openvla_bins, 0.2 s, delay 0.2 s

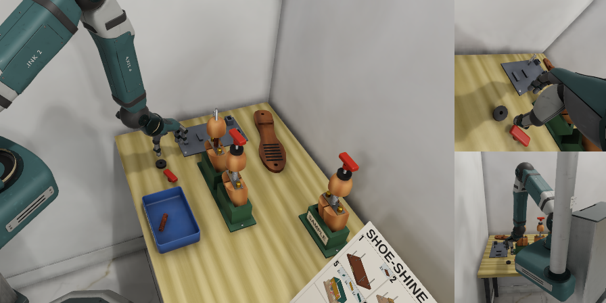R -185 -17 1213, -6 70 72, 68 -50 54, 66, tips 15 8 125, 21 87 126, 4 91 125. Base. Camera 1687, 4 -72 -69

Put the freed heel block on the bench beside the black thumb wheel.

154 106 106 125 132 124 187 128 128 128 128 128 128 128 128 128 128 128 128
